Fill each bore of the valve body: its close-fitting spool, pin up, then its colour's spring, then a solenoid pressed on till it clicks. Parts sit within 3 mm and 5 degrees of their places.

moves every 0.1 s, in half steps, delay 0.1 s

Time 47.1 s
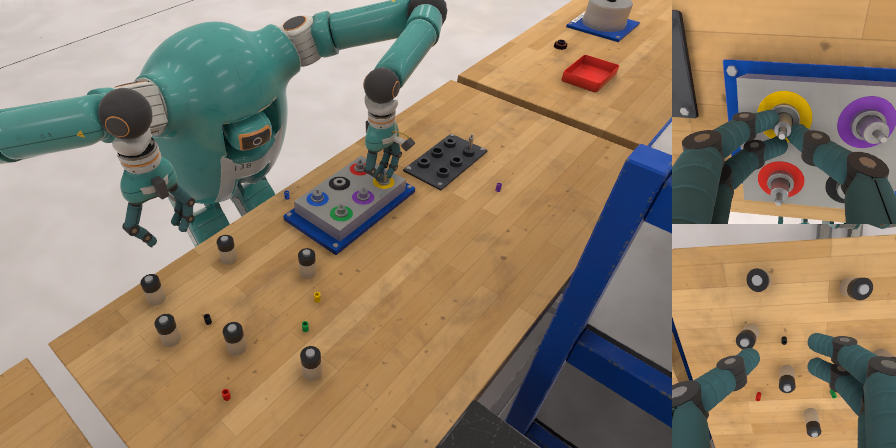C544 R421659409500600500569500573040t500471646i512528646m488528646e351621422 L522693490505600503432505427002t500511644i512488647m488496644e551625555

hold
L500502500t500497499i500506498
Lt500499500i500501500
L500502500t500501500i500498500m500498500
Lt500503500i500497500m500497500
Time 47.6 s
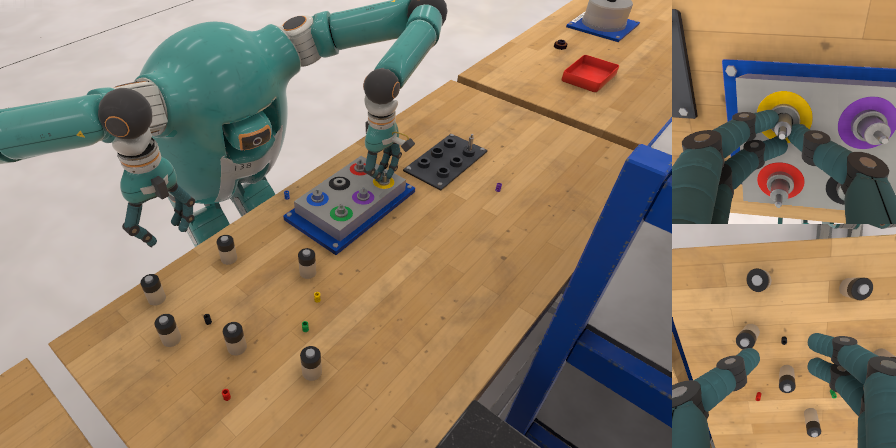C544 R421659409500600500569500573040t500471646i512528646m488528646e351621422 L522694490505600503432505427003t500512645i512487647m488496644e551625555

Lt500504499i500496499m500495500
Lt500508500i500492499m500488501
Lt500512501i500489500m500483502
L500498500m500485502
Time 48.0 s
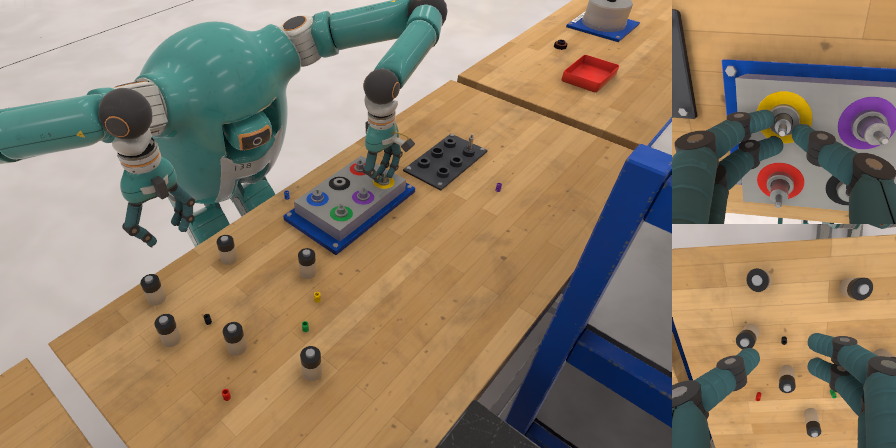C544 R421659409500600500569500573040t500471646i512528646m488528646e351621422 L522694490505600503432505427013t500517644i512483646m488490644e551625555

L500482500
L506464503t500503500i500498500m500495501
L529452519
L555450536499500501500e499478561
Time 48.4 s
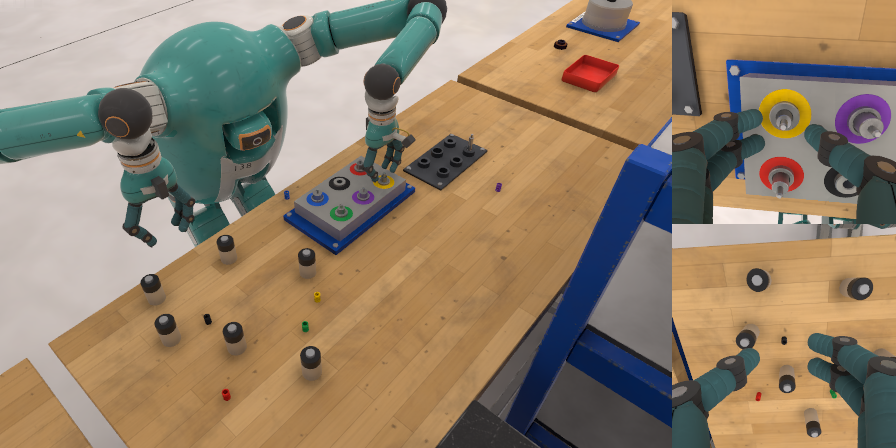C544 R421659409500600500569500573040t500471646i512528646m488528646e351621422 L523690490505600503432505427034t500526645i512474647m488476646e550624556

L576464552m500499500
L587484558500500503500
L591500560500500503500
L593506561
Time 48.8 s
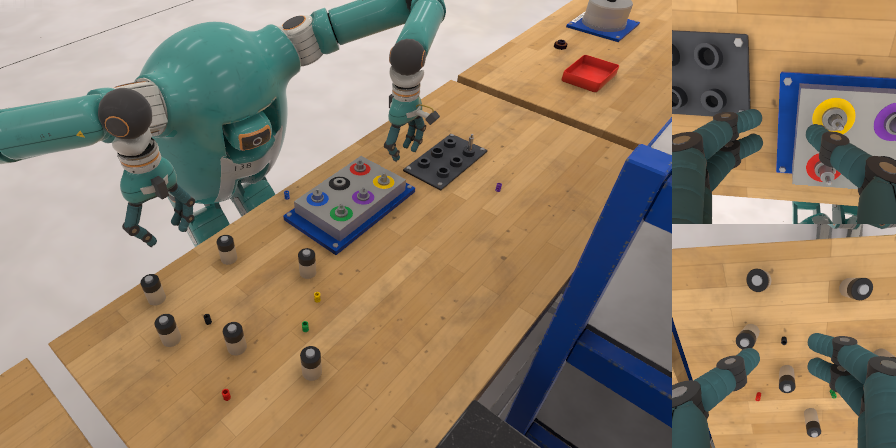C544 R421659409500600500569500573040t500471646i512528646m488528646e351621422 L538682500503600502432504427036t500527645i512474647m488475646e551622572

L591506563499500501500
L591506563
L593506561500500503500
L591508560e490504539
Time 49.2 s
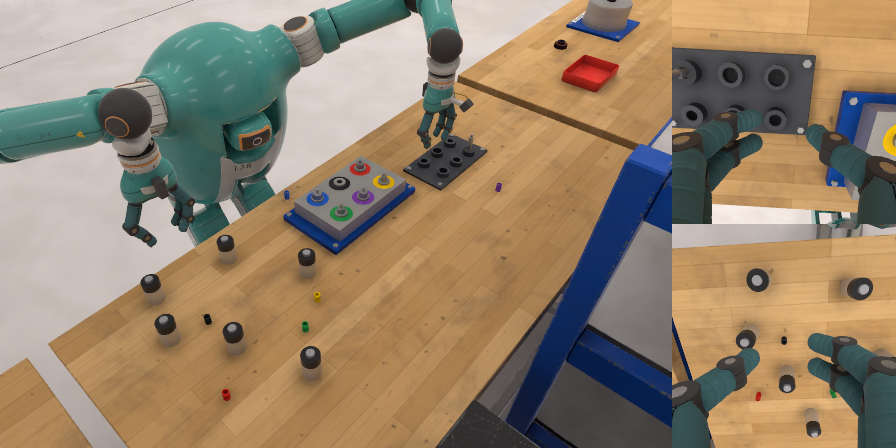C544 R421659409500600500569500573040t500471646i512528646m488528646e351621422 L558683513502600501432502427036t500527645i512474647m488474646e550625587

L590508558e490502534
L584504555499500501500e492504527
L568504546
L546504531
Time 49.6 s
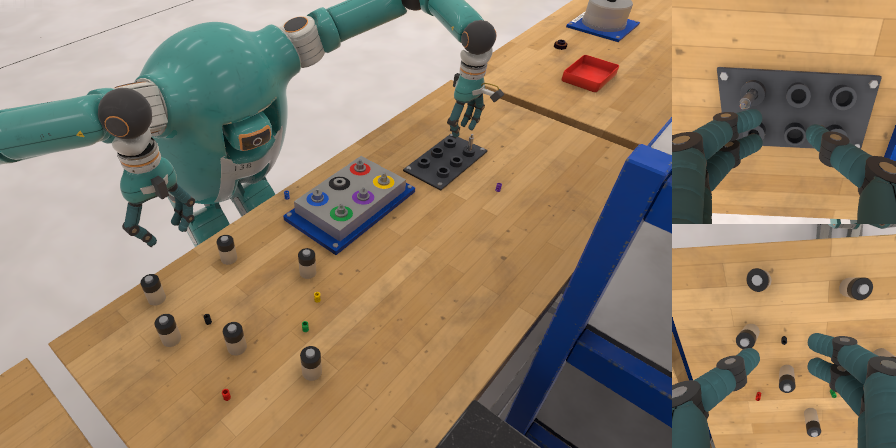C544 R421659409500600500569500573040t500471646i512528646m488528646e351621422 L577685525500600500432500427036t500527645i512474647m488474646e548626594

L523500516
L507500504
hold
hold
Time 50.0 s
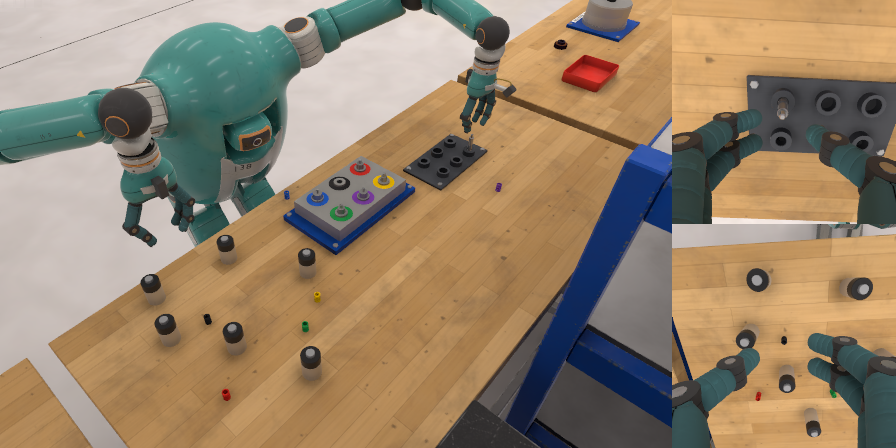C544 R421659409500600500569500573040t500471646i512528646m488528646e351621422 L584685530500600500432500427036t500527645i512474647m488474646e548627595

hold
L497520503t500496500i500504500m500504500
L494540508t500490500i500505500
L496548507t500496500i500505500m500504500
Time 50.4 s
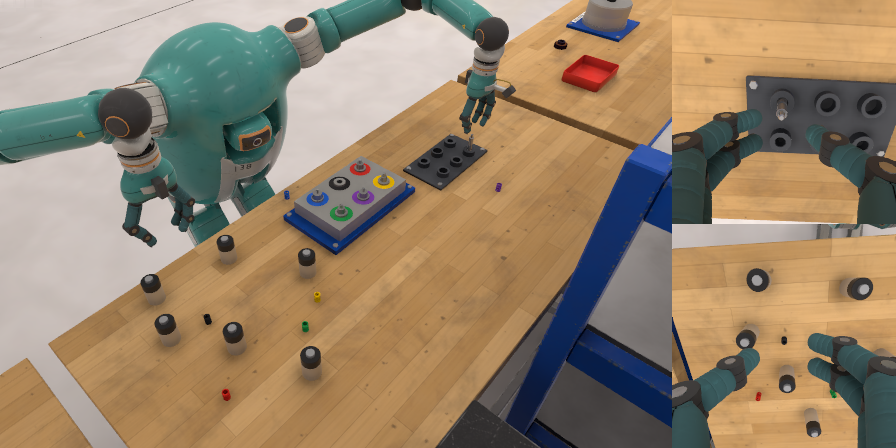C544 R421659409500600500569500573040t500471646i512528646m488528646e351621422 L583687530500600500431500427034t500526645i512475647m488475646e548627596

L499542501t500495500i500505500m500504500
L500532500t500497500i500505500m500504500
L500518500i500504500m500504500
L500508500i500502500m500501500
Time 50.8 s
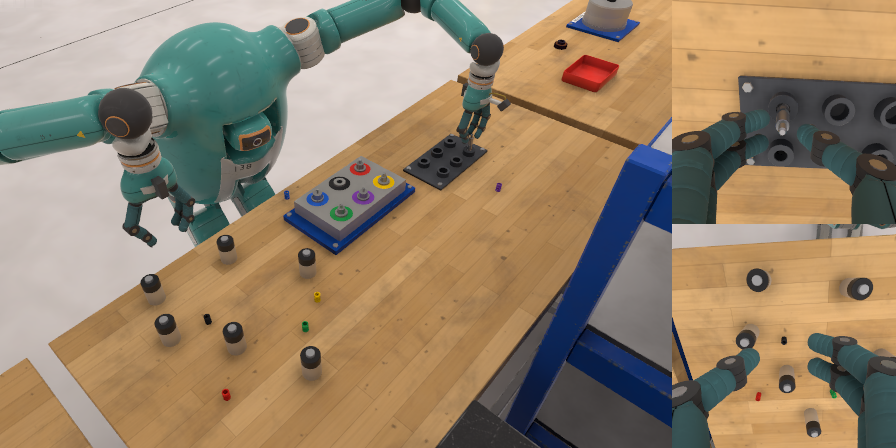C544 R421659409500600500569500573040t500471646i512528646m488528646e351621422 L583696531500600500432500427021t500519645i512481647m488480646e548629596

Lt500495498i500504498m500503499
Lt500499500i500501500m500501500
Lt500497499i500503499m500503499
Lt500499501i500501501m500502501
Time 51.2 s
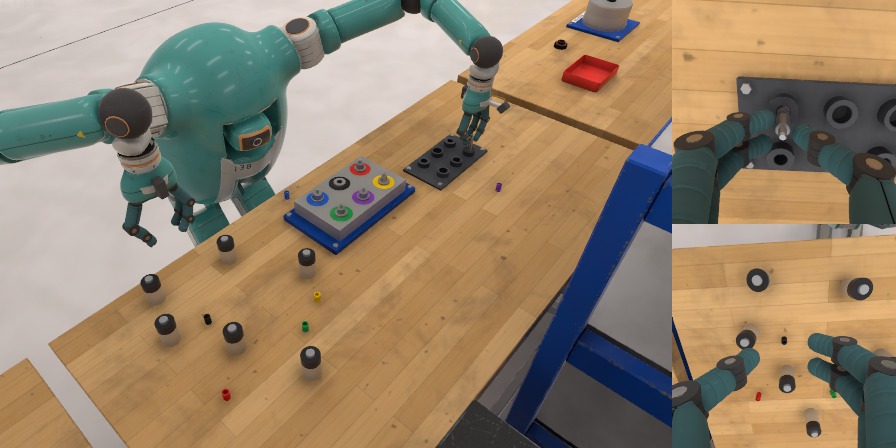C544 R421659409500600500569500573040t500471646i512528646m488528646e351621422 L583697531500600500432500427014t500515645i512485646m488483646e548630596

Lt500497501i500504501m500503501
Lt500497501m500503501
Lt500496500i500505500m500505500
Lt500495500i500506500m500506500
Lt500500499i500501500m500506500
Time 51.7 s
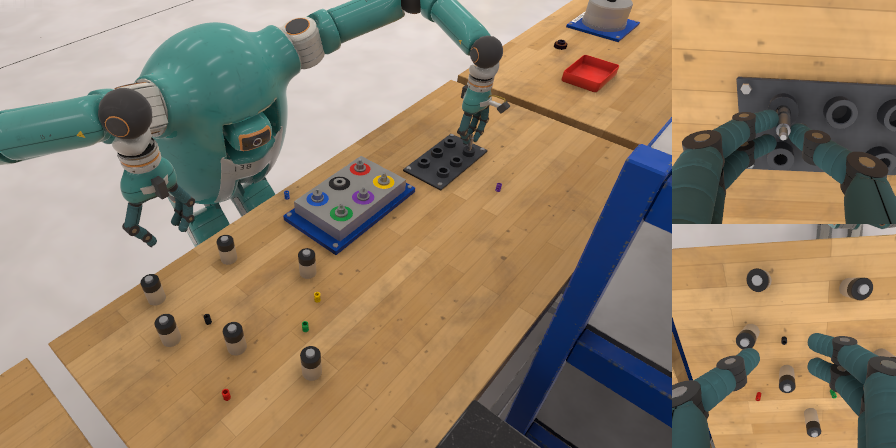C544 R421659409500600500569500573040t500471646i512528646m488528646e351621422 L583697531500600500432500427008t500512646i512488647m488487647e548630596

Lt500501500m500505500
Lt500499500i500503499
Lt500494499i500506498m500502499
Lt500490496i500509497m500504497
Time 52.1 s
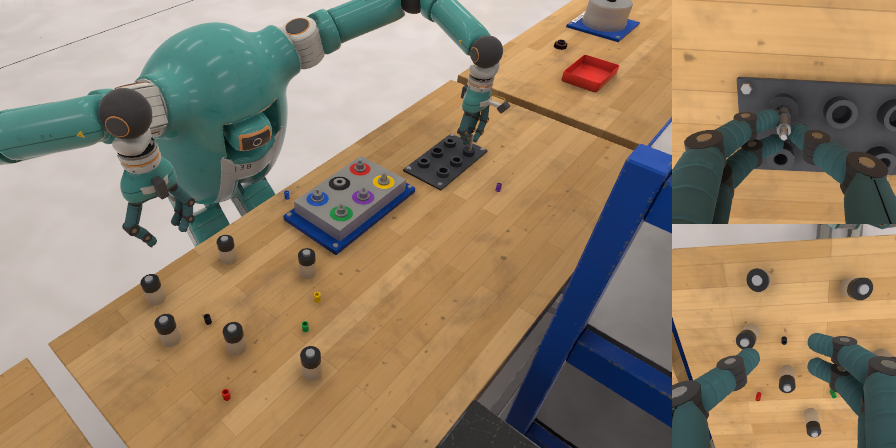C544 R421659409500600500569500573040t500471646i512528646m488528646e351621422 L583697531500600500432500427005t500513646i512488648m488493647e548630596

L500498500t500489495i500510496m500505497
L500482500i500511496
L493466498
L464460482
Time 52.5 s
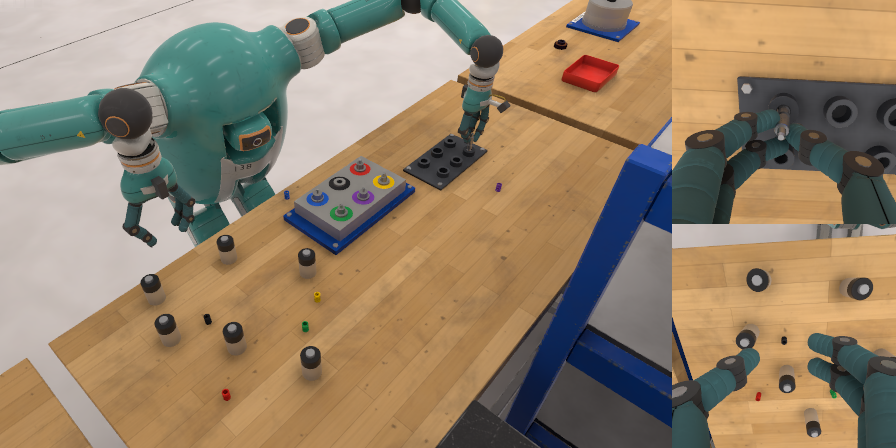C544 R421659409500600500569500573040t500471646i512528646m488528646e351621422 L583695531500600500432500427000t500509645i512488648m488497644e548629597

L432464465
L412472456
L405480454e502486485
L403484451t500492497i500513495e504482475
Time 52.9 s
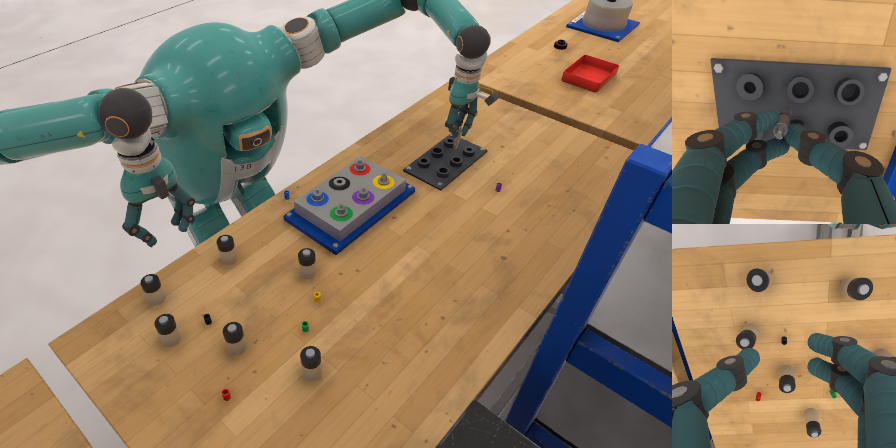C544 R421659409500600500569500573040t500471646i512528646m488528646e351621422 L570688525500600500432500427000t500509645i512488648m488498644e548627596

L403488451
L403488451500500500500
L403486451
L403486451
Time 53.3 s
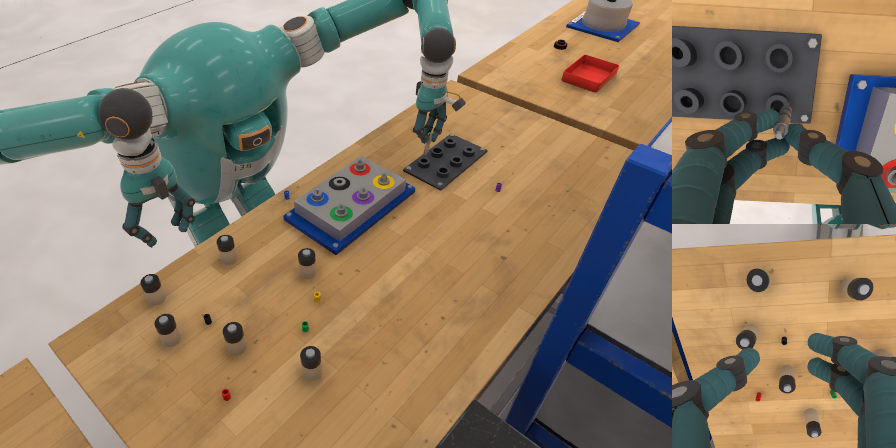C544 R421659409500600500569500573040t500471646i512528646m488528646e351621422 L549685514501600500432501427000t500509645i512488648m488498644e549624589

L403488451
L403486451e503480429
L403486451e497474423
L404486450
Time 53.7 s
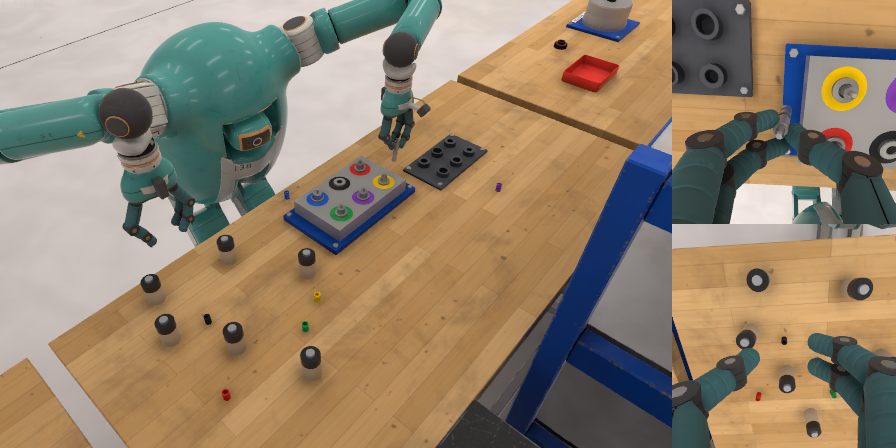C544 R421659409500600500569500573040t500471646i512528646m488528646e351621422 L528682504501600500432501427000t500509645i512488648m488498644e550621575

L403488451
L406492451
L411496454e476478416
L432502465e478484436
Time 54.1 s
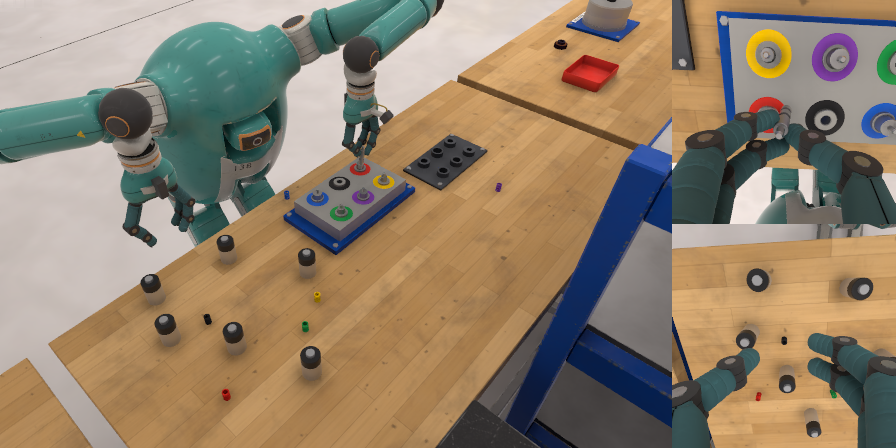C544 R421659409500600500569500573040t500471646i512528646m488528646e351621422 L507680494500600501432501427000t500509645i512488648m488498644e548617556

L454508477
L476508489
L494504497497500500500
hold
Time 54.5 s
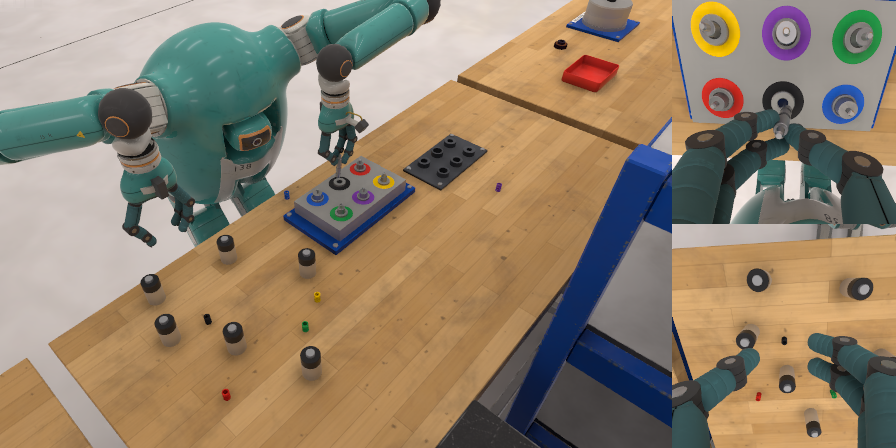C544 R421659409500600500569500573040t500471646i512528646m488528646e351621422 L496681488500600501432501427000t500509645i512488648m488498644e544615545

L501500501
hold
L500506500503500494500
L499512501505500490500
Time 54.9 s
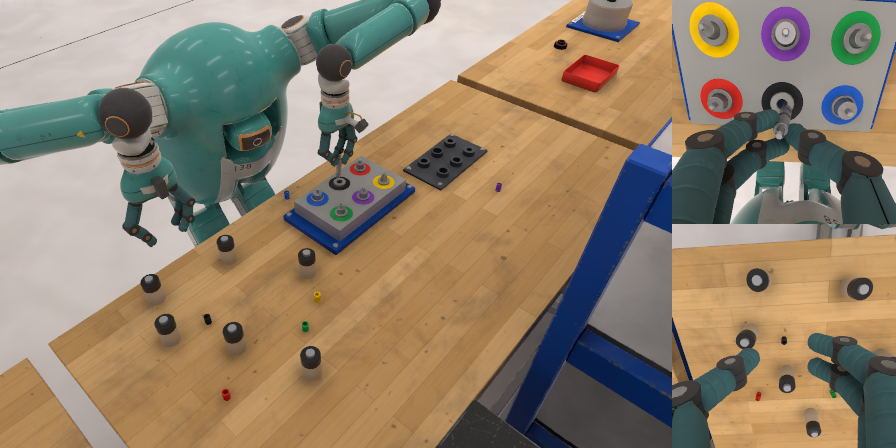C544 R421659409500600500569500573040t500471646i512528646m488528646e351621422 L496681489500600500432500427000t500509645i512488648m488498644e544615545

L497514500505500487500
L497514500505500487500
L499512501503500492500
L500512500502500496500
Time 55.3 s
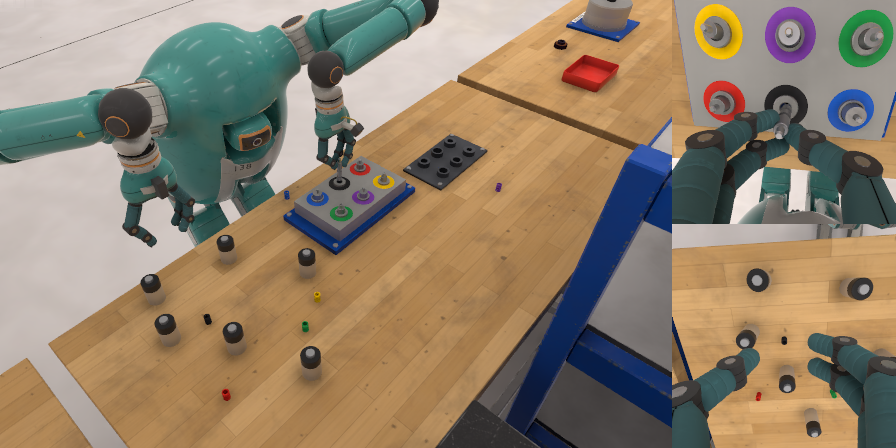C544 R421659409500600500569500573040t500471646i512528646m488528646e351621422 L495684489509600503432508427000t500509645i512488648m488498644e542614540

L500512500
L500512500
L500508500
Lt500493497i500514494
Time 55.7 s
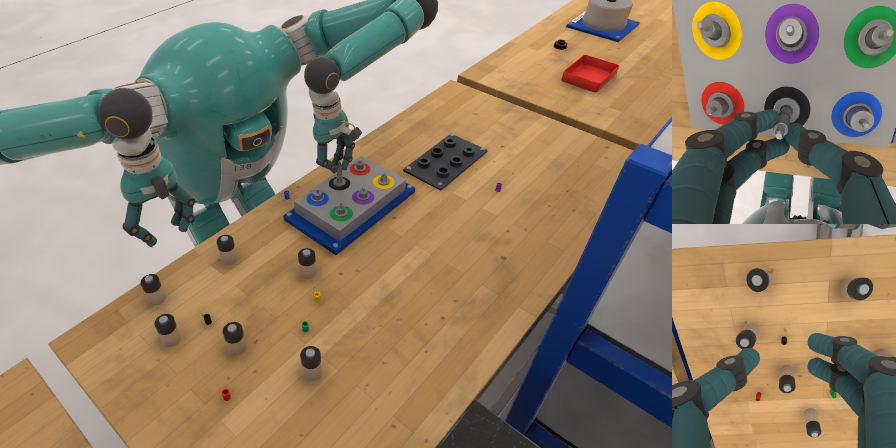C544 R421659409500600500569500573040t500471646i512528646m488528646e351621422 L495686489510599504432510427000t500509645i512488648m488498644e542615539

hold
hold
L500508500
L500518500
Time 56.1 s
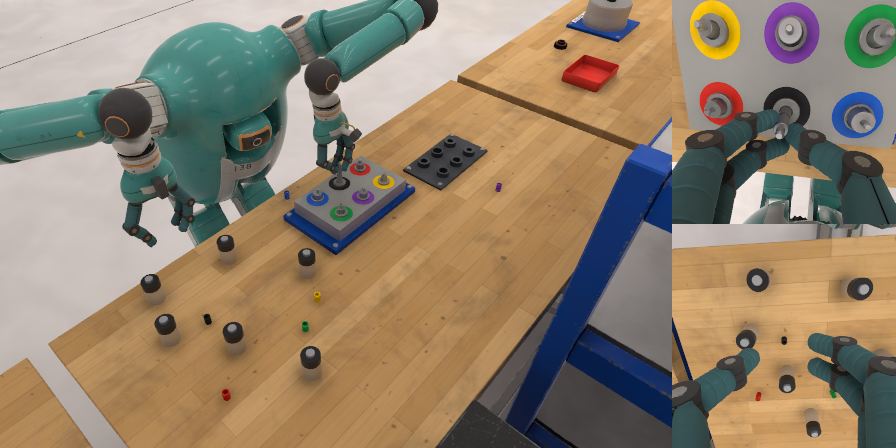C544 R421659409500600500569500573040t500471646i512528646m488528646e351621422 L495687489510599504432510427000t500509645i512488648m488498644e542615538

L500526500
L500528500
L500522500
L500514500
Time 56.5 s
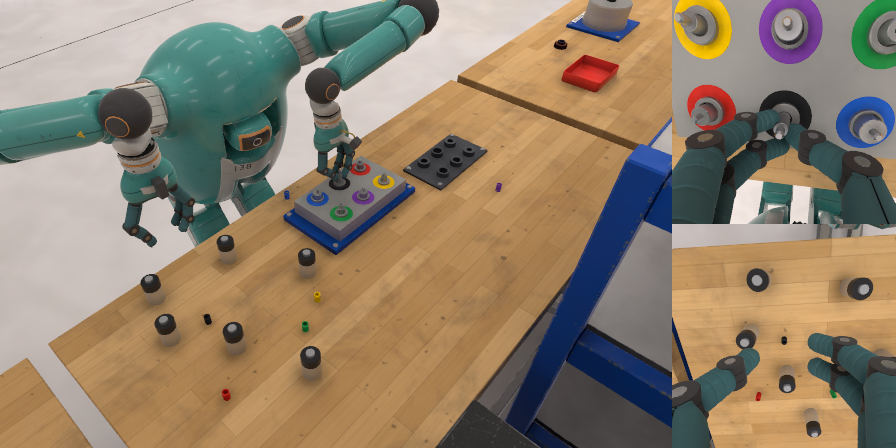C544 R421659409500600500569500573040t500471646i512528646m488528646e351621422 L495692489510599504432510427000t500509645i512488648m488498644e542618537

hold
hold
hold
L500502500t500497499i500507498
Lt500499500i500501500m500501500
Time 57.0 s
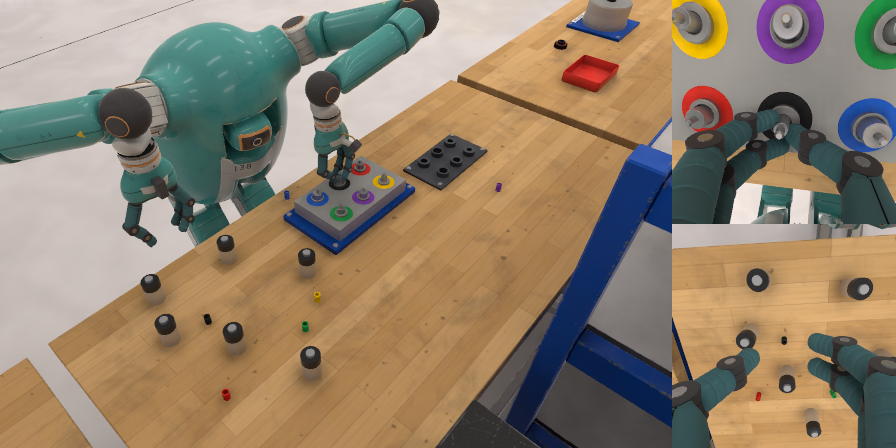C544 R421659409500600500569500573040t500471646i512528646m488528646e351621422 L495693489510599504432510427000t500509645i512488648m488498644e543619537

L500504500t500502500i500499500m500498500
Lt500503500i500498499m500497500
Lt500505500i500497499m500495500
L500502500t500510501i500493499m500490501
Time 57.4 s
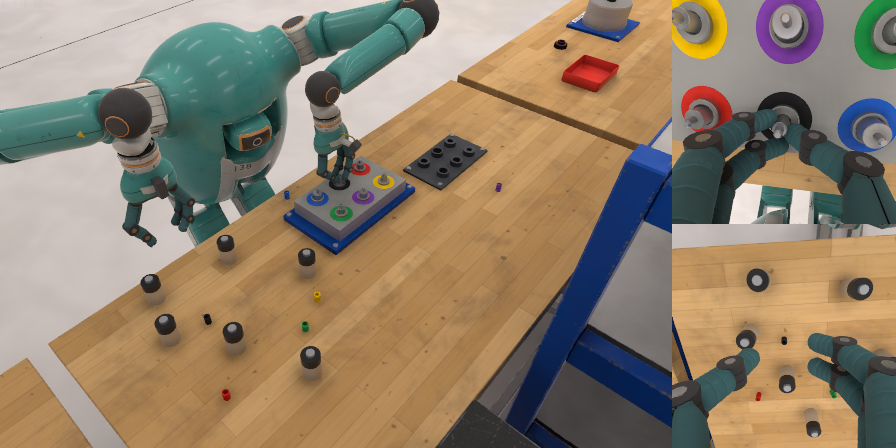C544 R421659409500600500569500573040t500471646i512528646m488528646e351621422 L495694489510599504432510427001t500509644i512486648m488496644e543619537

Lt500519501i500488499m500482502
L500498500i500491499m500484502
L500484500t500508500m500489501
L506468500t500501500i500499500m500494501
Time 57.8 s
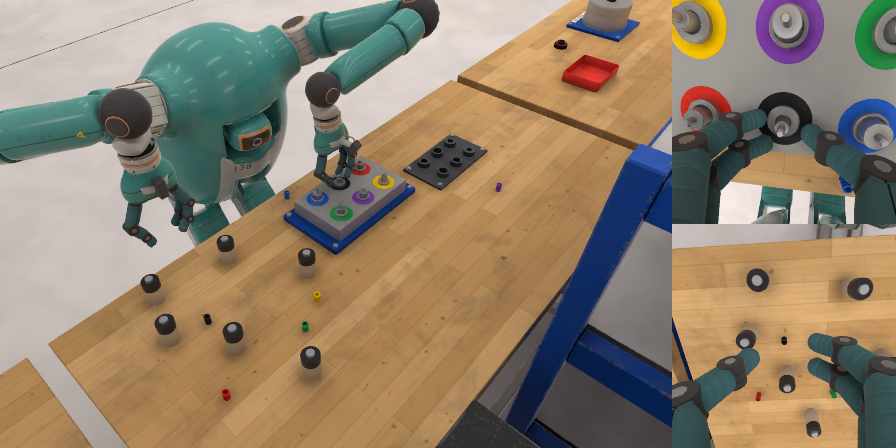C544 R421659409500600500569500573040t500471646i512528646m488528646e351621422 L495694489510599504432510427030t500525645i512476647m488481646e543619537

L530454503
L556452505500500503500e514484553
L582468506e520492566
L599488506498500504500
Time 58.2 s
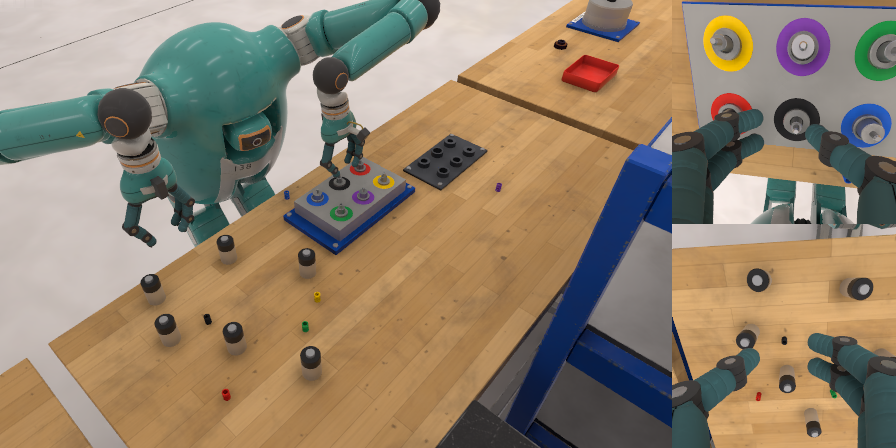C544 R421659409500600500569500573040t500471646i512528646m488528646e351621422 L502685489510599504432509427034t500527645i512475647m488475647e544616543

L604504507
L603510508499500501500
L603512508499500501500
L603512508500500503500
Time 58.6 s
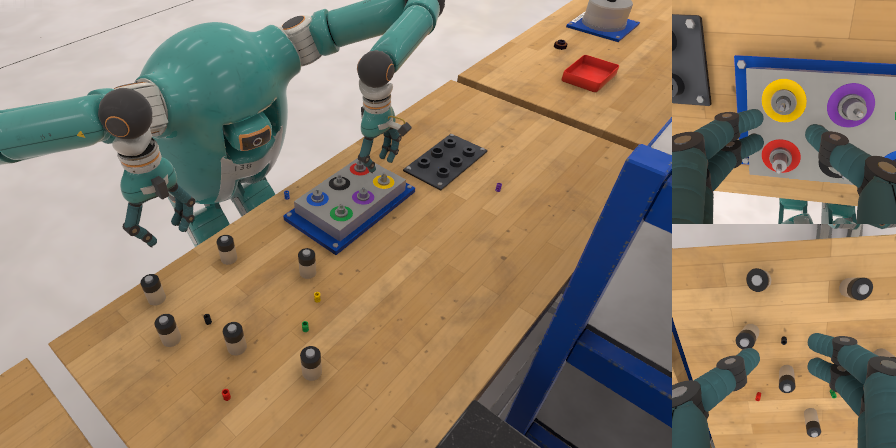C544 R421659409500600500569500573040t500471646i512528646m488528646e351621422 L523685490507600503432507427034t500527645i512475647m488475647e549620557

L604512507500500503500
L603512505
L603512508499500501500e504508519
L602512507497500503500e504510513
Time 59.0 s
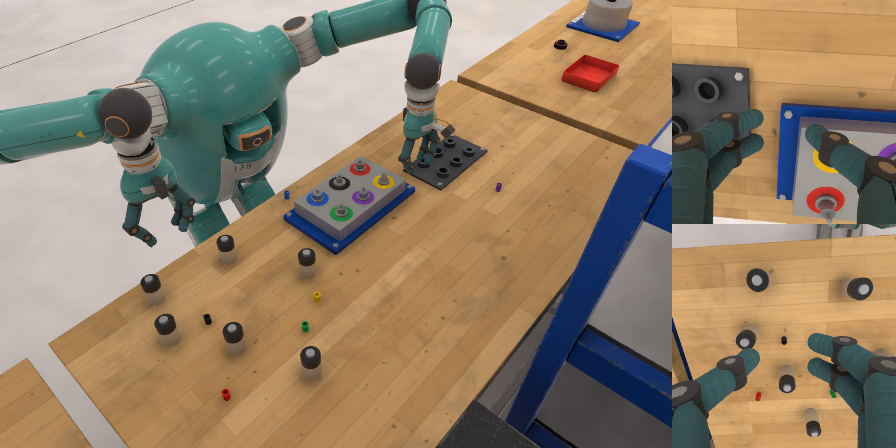C544 R421659409500600500569500573040t500471646i512528646m488528646e351621422 L546687491505600502432505427034t500527645i512475647m488475647e552624564

L604510507497500503500
L602512507
L602512507499500501500
L602514507500500503500
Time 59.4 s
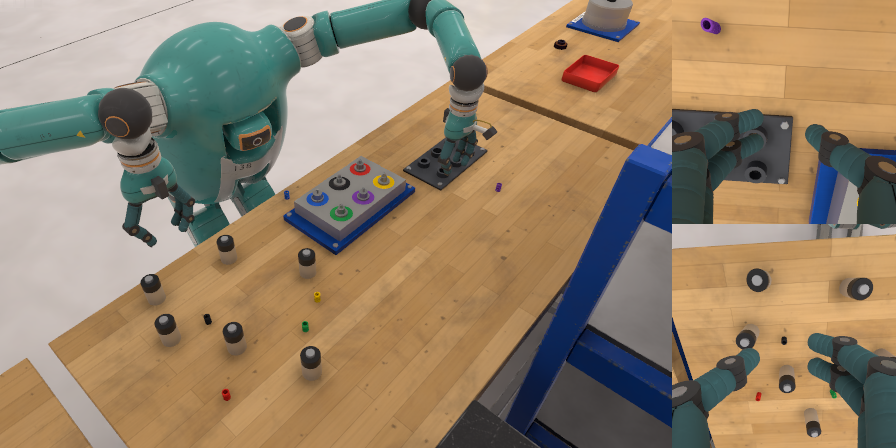C544 R421659409500600500569500573040t500471646i512528646m488528646e351621422 L568689493502600501432502427034t500527645i512475647m488475647e553628566

L599516506
L592518505499502501500
L569520504
L544518503
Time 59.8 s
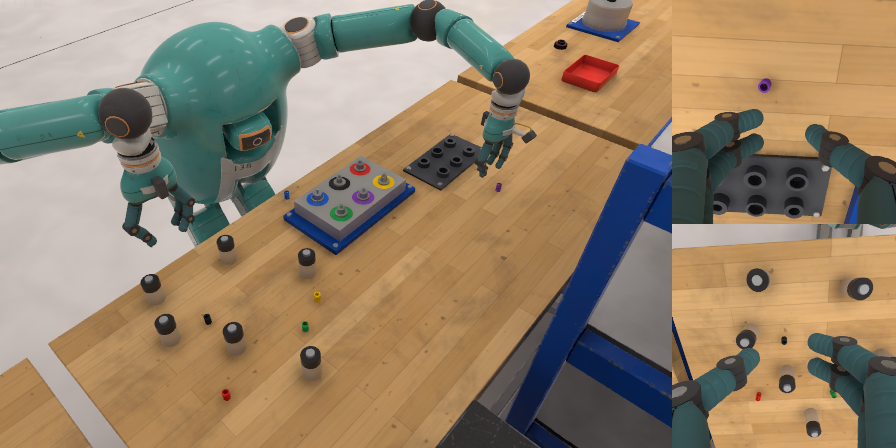C544 R421659409500600500569500573040t500471646i512528646m488528646e351621422 L589693494500600501431500427034t500527645i512475647m488475647e553633559

L521512502
hold
hold
hold
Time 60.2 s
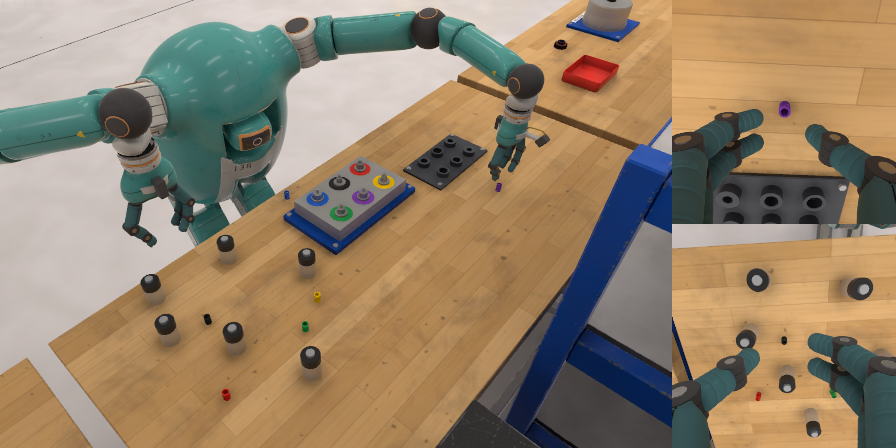C544 R421659409500600500569500573040t500471646i512528646m488528646e351621422 L595696494500600500431500428034t500527645i512475647m488475647e553635556

L499520501t500496500i500505500m500505500
L496538501t500495500
L497546503t500495500i500506500m500505500
L500540500t500498500i500501500m500501500
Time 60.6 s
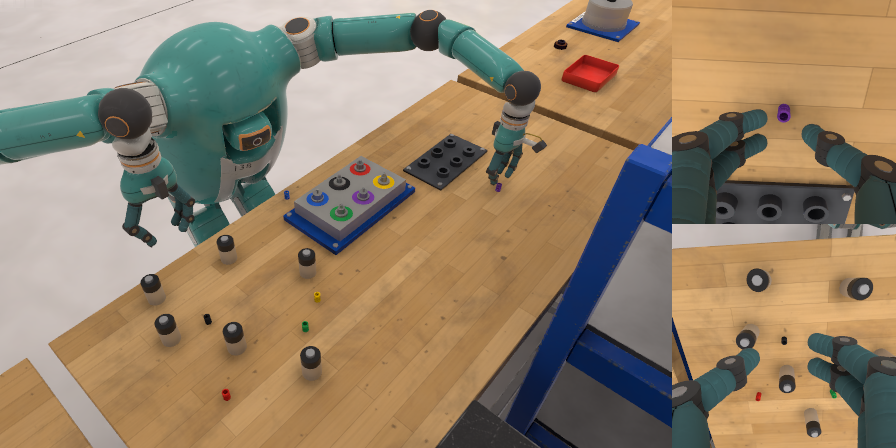C544 R421659409500600500569500573040t500471646i512528646m488528646e351621422 L595701495500600500431501427027t500523645i512479647m488479647e554637557

L500532500t500497499i500503499m500503499
L500518500t500498500i500502500m500502500
L500508500t500497499i500503499m500503499
Lt500494499i500505499m500505499
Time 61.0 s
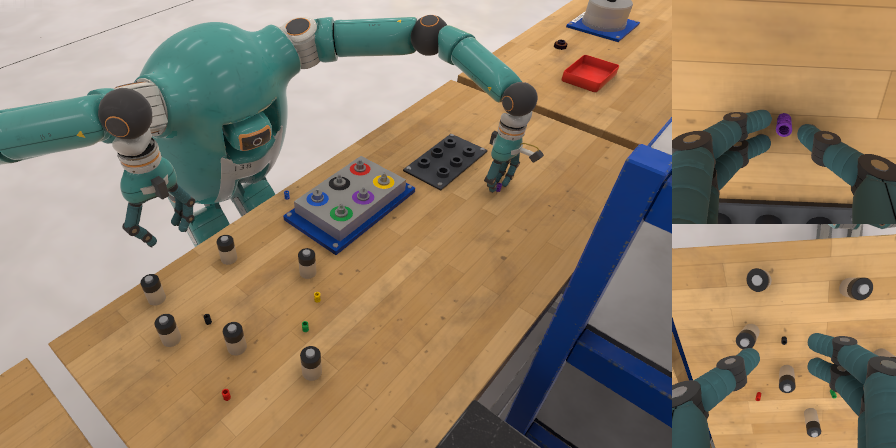C544 R421659409500600500569500573040t500471646i512528646m488528646e351621422 L595706495500600500431500427021t500520645i512482646m488482646e554640557

Lt500499500i500501500m500501500
Lt500501501i500498501m500499501
Lt500499501i500502501m500502501
Lt500497500i500504500m500504500
Lt500496500i500505500m500505500
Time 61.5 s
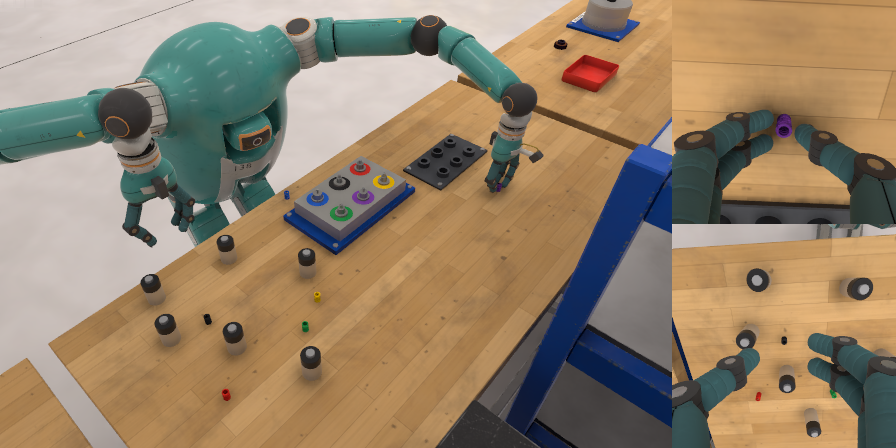C544 R421659409500600500569500573040t500471646i512528646m488528646e351621422 L595707495500600500431500428016t500517645i512484647m488484647e554640557

Lt500496500i500504500m500504500
Lt500499500i500501500m500501500
Lt500496498i500504498m500504498
Lt500493497i500507497m500506497
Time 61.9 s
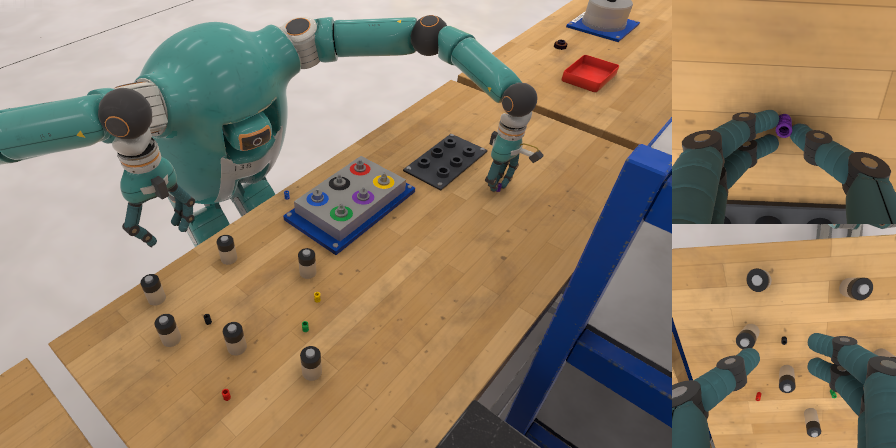C544 R421659409500600500569500573040t500471646i512528646m488528646e351621422 L595707495500600500431500428008t500514645i512488647m488489647e554640557

Lt500493497
L497498500m500503499
L487492498
L473482495
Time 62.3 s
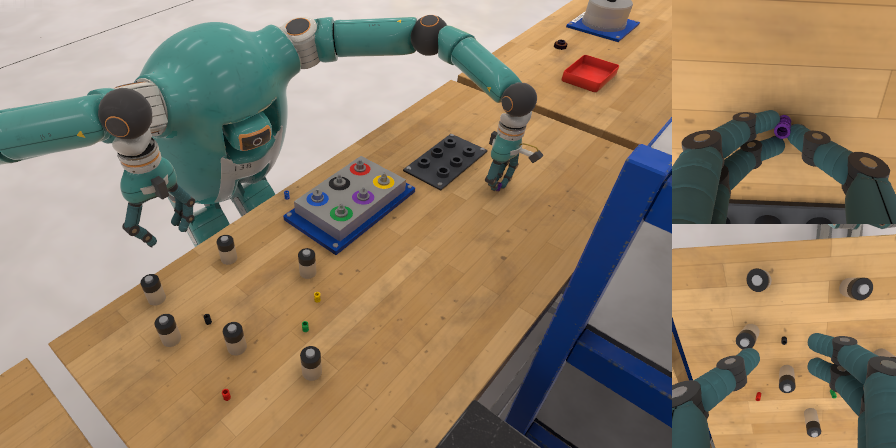C544 R421659409500600500569500573040t500471646i512528646m488528646e351621422 L594706495500600500431500428003t500511644i512488646m488494644e554640557

L444476487e498470515
L417472479
L403472478
L398472478
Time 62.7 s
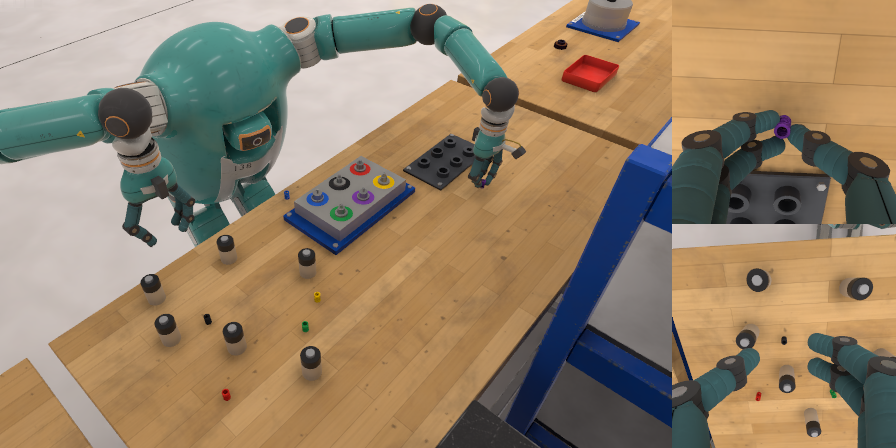C544 R421659409500600500569500573040t500471646i512528646m488528646e351621422 L581701491501600500431501428003t500511644i512488646m488494644e554634560

L398470478
L398470475
L398472475
L395472475
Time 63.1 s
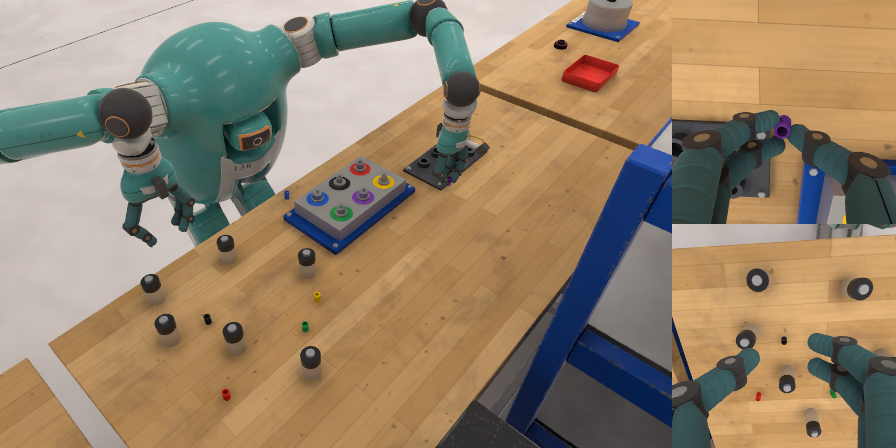C544 R421659409500600500569500573040t500471646i512528646m488528646e351621422 L558695487501600500431501427003t500511644i512488646m488494644e553630561

L396470476e492476474
Re500494503 L399470476e488472470
L398472475499500501500
L396476476
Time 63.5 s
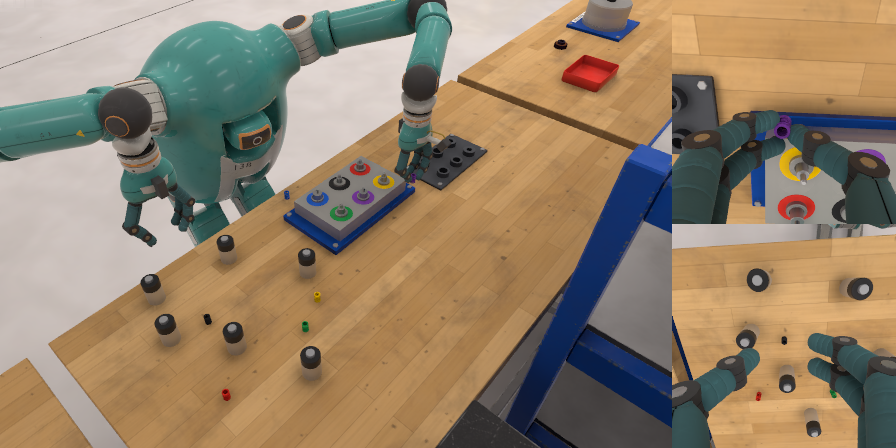C544 R421659409500600500569500573040t500471646i512528646m488528646e351620422 L536689482500600500431500428003t500511644i512488646m488494644e551625556

L399472476
L403478478
L424492483
L451502488t500496499i500508497e486490470
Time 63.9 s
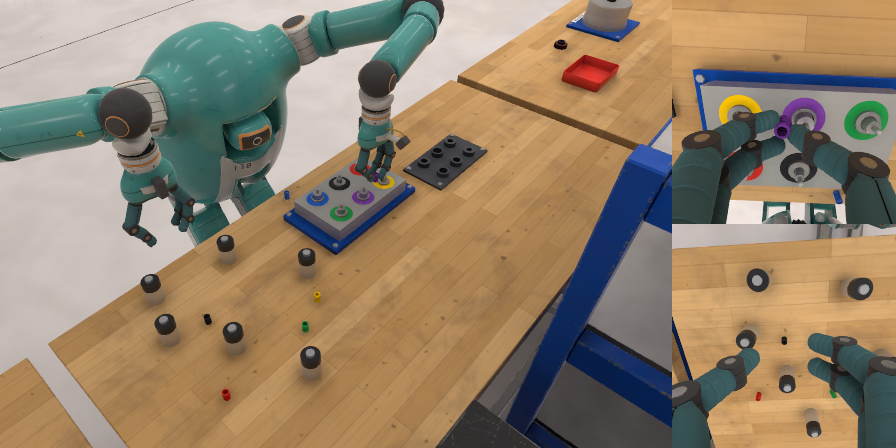C544 R421659409500600500569500573040t500471646i512528646m488528646e351620422 L514684477500600500431500428003t500511644i512488646m488494644e547621546

L476504495
hold
L500500500
hold
L501502499
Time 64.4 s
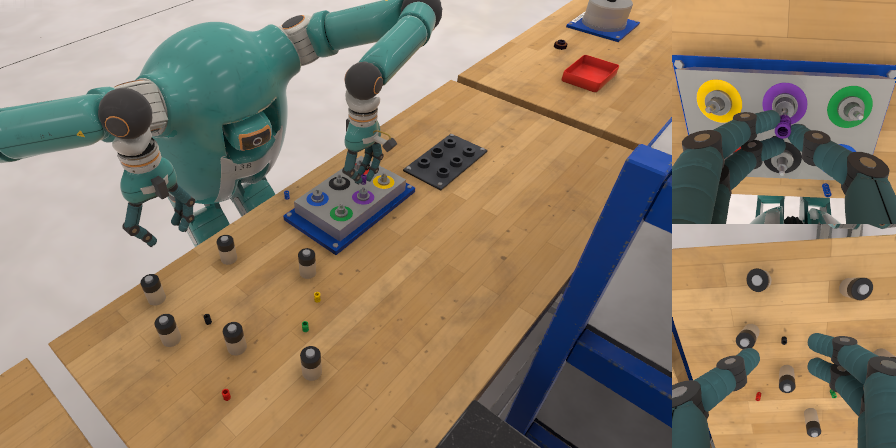C544 R421659409500600500569500573040t500471646i512528646m488528646e351621422 L510684476500600500431500428003t500512644i512489646m488494644e545619542

L500508497503500494500
L499514496506500489500
L497516497
L499514499
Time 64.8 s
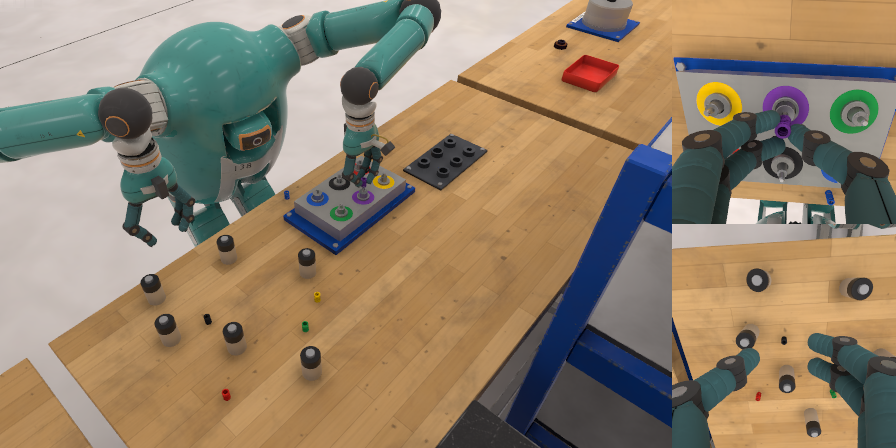C544 R421659409500600500569500573040t500471646i512528646m488528646e351621422 L510686476505600502431505428003t500512644i512489646m488494644e544619540

L500512500
L500510500
L500508500
L500506500
